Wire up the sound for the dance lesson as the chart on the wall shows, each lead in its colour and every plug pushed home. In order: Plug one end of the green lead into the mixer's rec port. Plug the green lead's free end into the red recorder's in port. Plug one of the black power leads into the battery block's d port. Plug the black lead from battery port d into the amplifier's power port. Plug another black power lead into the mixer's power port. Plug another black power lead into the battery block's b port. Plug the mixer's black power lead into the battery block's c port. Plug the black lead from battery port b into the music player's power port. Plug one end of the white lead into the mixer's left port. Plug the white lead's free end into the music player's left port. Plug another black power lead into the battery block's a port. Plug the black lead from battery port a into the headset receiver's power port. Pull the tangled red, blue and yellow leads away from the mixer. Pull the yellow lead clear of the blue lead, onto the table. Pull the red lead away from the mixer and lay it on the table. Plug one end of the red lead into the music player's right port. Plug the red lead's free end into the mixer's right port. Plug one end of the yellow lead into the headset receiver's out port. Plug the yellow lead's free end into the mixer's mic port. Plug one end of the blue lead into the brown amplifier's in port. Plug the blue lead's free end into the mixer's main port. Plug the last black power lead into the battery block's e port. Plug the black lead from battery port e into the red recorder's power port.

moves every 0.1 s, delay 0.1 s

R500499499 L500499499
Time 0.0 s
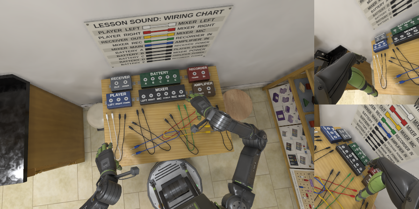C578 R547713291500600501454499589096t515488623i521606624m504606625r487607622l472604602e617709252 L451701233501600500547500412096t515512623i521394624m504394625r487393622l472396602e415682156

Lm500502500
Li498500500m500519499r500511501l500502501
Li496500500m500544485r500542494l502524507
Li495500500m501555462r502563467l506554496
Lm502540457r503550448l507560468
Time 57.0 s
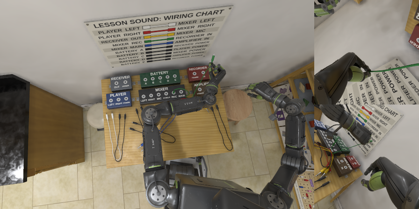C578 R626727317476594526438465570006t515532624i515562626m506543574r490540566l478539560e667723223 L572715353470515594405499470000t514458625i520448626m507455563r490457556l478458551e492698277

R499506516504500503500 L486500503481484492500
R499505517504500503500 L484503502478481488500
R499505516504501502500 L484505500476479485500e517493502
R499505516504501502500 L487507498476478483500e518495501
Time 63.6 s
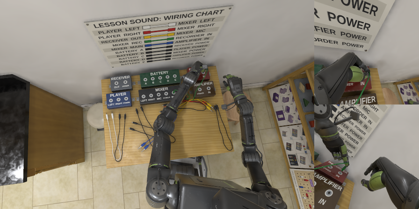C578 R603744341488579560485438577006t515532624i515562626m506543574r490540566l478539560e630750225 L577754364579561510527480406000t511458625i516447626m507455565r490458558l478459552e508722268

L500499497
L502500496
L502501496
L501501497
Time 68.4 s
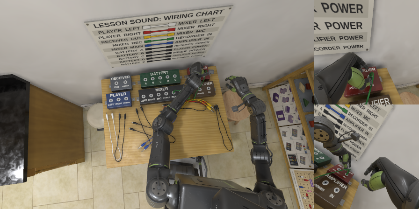C578 R602734332476586545475450583006t515532624i515562626m506543574r490540566l478539560e640743228 L572757363559579517528500404015t515475623i515433625m506457574r490460565l479461560e506722268

R499489485492492502500 L473479487500505501500i500505500
R499489485491492502500 L461478481499507502500t499496500e453500497
R498489485491492501500 L450479476499510502500i500503499
R497490485491492501500 L442478472499512502500t500493498i501507498m500500498r500500498l500499498
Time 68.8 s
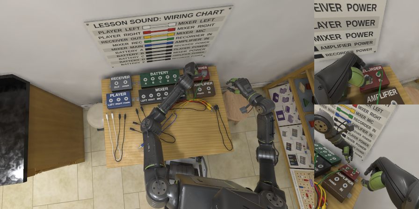C578 R602730325469590530467460585006t515532624i515562626m506543574r490540566l478539560e645739230 L559748357558580512520500402008t515470624i515438625m506457574r490460566l479461560e491724267

R498491485491492501500 L439479470499512503500t500498500i500503500m500499500r499500500l500499500
R499491485491493501500 L438480470499513503500t501494499i501506499m500500499r500500499l500500499
R499492485491493501500 L439482470499513503500t500503501i500497501m500500501r500500501l500500501
R499492486491492501500 L439482470500513503500t500502501i499495501m500500501
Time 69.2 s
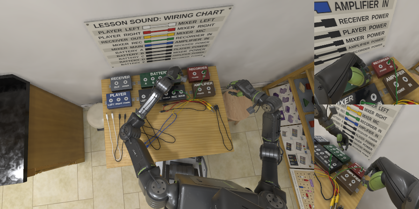C578 R601726318465593514458471586006t515532624i515562626m506543574r490540566l478539560e648734233 L533740344556583501502500400000t515465623i516444624m506457573r490460565l479461559e465722259

R499492485491492500500 L439482470500513503500l500500501
R499492485491492500500 L438482470499513503500
R499492485492492500500 L438483470499513503500i500499500e462477470
R499493486492492500500 L438483470500513503500
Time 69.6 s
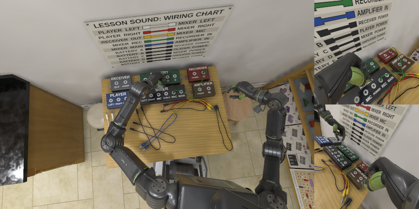C578 R600723312464593498448482583006t515532624i515562626m506543574r490540566l478539560e649729236 L506733330551586492484500401006t515468625i515439625m506456574r490460566l478461560e445715247

R499494487492493500500 L438483470500513503500
R499495487493494500500 L438484470500513503500
R500495489494495499500 L438484470501513503500
R500495490494495499500 L438484469501512502500
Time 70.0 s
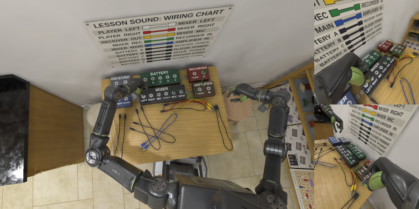C578 R599721306465592484440491579006t515532624i515562626m506543574r490540566l478539560e649726239 L479726317544588484466500406006t515468625i516439625m506456574r490460566l478461560e431705233

R500495491495495499500 L441485471501512502500
R500497492496496500500 L447487473501511502500
R500497493496497500500 L456489478500509502500
R500497493497497500500 L467491483500507502500
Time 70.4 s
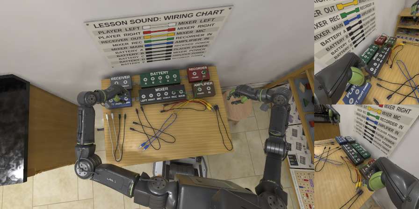C578 R599720302468591475435498576006t515532624i515562626m506543574r490540566l478539560e649724241 L454721305538590479451501413006t515468625i516439625m506456574r490460566l478461560e425695222

R501498496498498500500 L480494489500504501500
R501499498 L492497494
L499499498
hold
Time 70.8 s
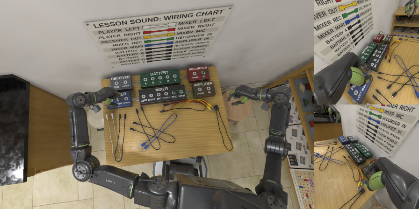C578 R599719301469591472433500574006t515532624i515562626m506543574r490540566l478539560e649723242 L447719301536590477446500416006t515468625i516439625m506456574r490460566l478461560e424693221

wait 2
R501499498
R502499498 L502499498
L503499499
L502499499
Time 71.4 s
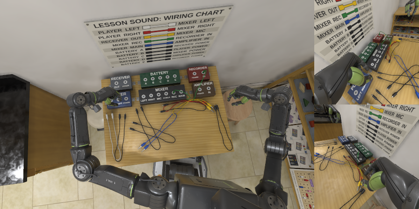C578 R599719301469591472433500574006t515532624i515562626m506543574r490540566l478539560e649723242 L447719301536590477446500416006t515468625i516439625m506456574r490460566l478461560e424693221

hold
hold
L507494498502498503500
L516490497505496507500
L525491496507493512500
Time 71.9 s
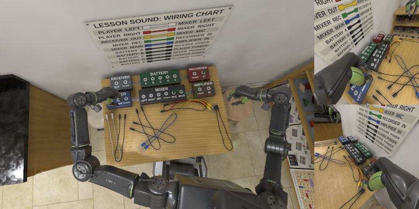C578 R599719301469591472433500574006t515532624i515562626m506543574r490540566l478539560e649723241 L448719301535591478447500415006t515468625i516439625m506456574r490460566l478461560e424692220

L533497495509490515500
L540504495510488518500
L545508495510487520500
L545510496509488520500
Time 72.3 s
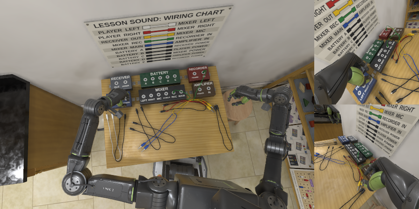C578 R599719300469591472433500574006t515532624i515562626m506543574r490540566l478539560e649723241 L461718301515599493460499408006t515468625i516439625m506456574r490460566l478461560e422678211

L540511498508489519500e508563534
L537512500508487520500
L541514500507486521500
L543516499506486521500
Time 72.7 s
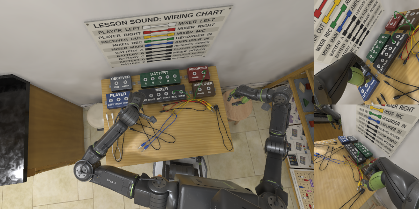C578 R599719301469591472433500574006t515532624i515562626m506543574r490540566l478539560e649723242 L477724300486599504477500403006t515468625i516439625m506456574r490460566l478461560e426699224

L542517498504488521500
L538517497502490519500e546513551
L529514498501493515500e527481540
L519511499501495511500e514461532
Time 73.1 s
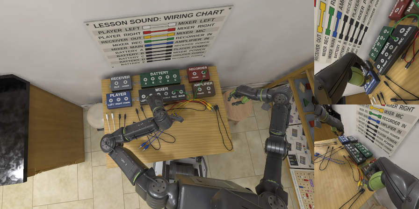C578 R599719301469591472433500574006t515532624i515562626m506543574r490540566l478539560e649723242 L494732300457590504495502400006t515468625i516439625m506456574r490460566l478461560e446714248

L514511498500495508500e513456528
L514513498499495508500e520458528
R500499499 L515513499499495508500e527460527
L521520499499493511500e545462532
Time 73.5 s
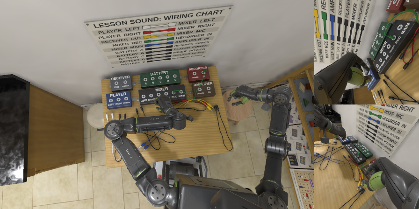C578 R599719301469591472433500574006t515532624i515562626m506543574r490540566l478539560e649723241 L501737300444583501502503400006t515468625i516439625m506456574r490460566l478461560e453697262

L528529499499491515500e568468536
L528533499499491516500e574485529
L524534499499493514500e565502518
L517533498499495509500e548512509
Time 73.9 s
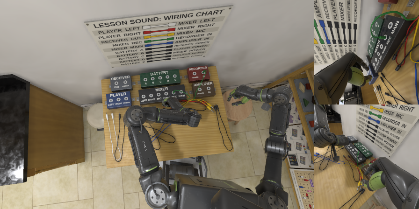C578 R599719301468591472433500574006t515532624i515562626m506543574r490540566l478539560e649723241 L511748300429570492514503401006t515468625i516439625m506456574r490460566l478461560e479685275

L510528498499497505500e533511504
L505522498499498502500e521509501
L501517498500499501500e511511500
L500511499e505507500
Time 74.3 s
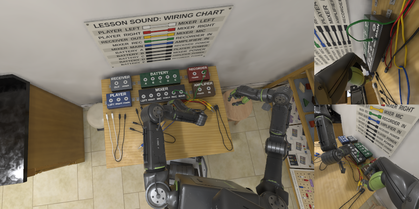C578 R600719301468591472433500574006t515532624i515562626m506543574r490540566l478539560e649722241 L516760300422562486520503402006t515468625i516439625m506456574r490460566l478461560e495689278

hold
hold
hold
hold
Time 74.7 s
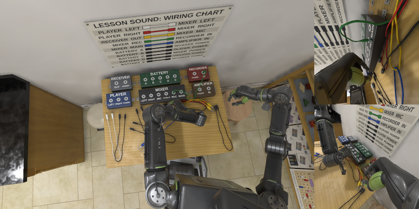C578 R600719301468591472433500574006t515532624i515562626m506543574r490540566l478539560e649723241 L517763300422562487520504402006t515468625i516439625m506456574r490460566l478461560e496691278

hold
hold
L498499500
hold
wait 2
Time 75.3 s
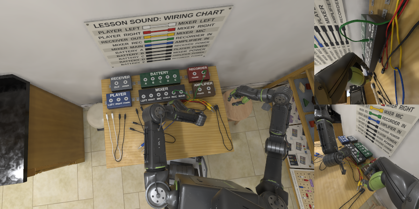C578 R599719301468591472433500574006t515532624i515562626m506543574r490540566l478539560e649723241 L516763300422562487520504402006t515468625i516439625m506456574r490460566l478461560e496691278

L499501499
L499503499
L499504499
L500505500
L500505500
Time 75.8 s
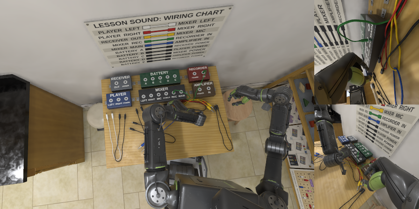C578 R600719301468591472433500574006t515532624i515562626m506543574r490540566l478539560e649723241 L516765300422562486520504402006t515468625i516439625m506456574r490460566l478461560e496692278

L499505499
L499505499
L499505499
L499505499
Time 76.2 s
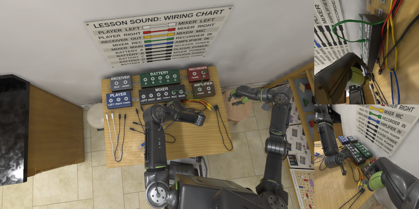C578 R600719301468591472433500574006t515532624i515562626m506543574r490540566l478539560e649723241 L516767300422562487520504402006t515468625i516439625m506456574r490460566l478461560e497693278

L500505499
L500505499
L499504499
L499504499
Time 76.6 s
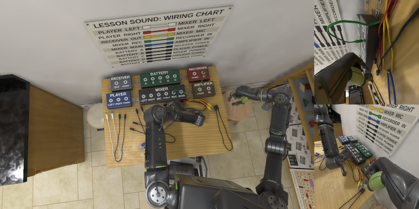C578 R600719301468591472433500574006t515532624i515562626m506543574r490540566l478539560e649723241 L516770300422562487520504402006t515468625i516439625m506456574r490460566l478461560e497695277

L499505499500501500500
L499505499
L500505499
L500505499
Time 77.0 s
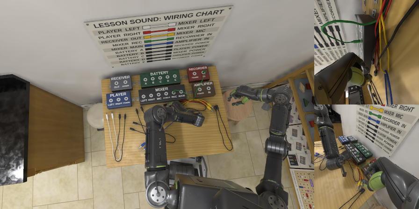C578 R600719301468591472433500574006t515532624i515562626m506543574r490540566l478539560e649723241 L516772300422561487519504402006t515468625i516439625m506456574r490460566l478461560e498697277

L499504499
L499504499
L499505499
L499505499
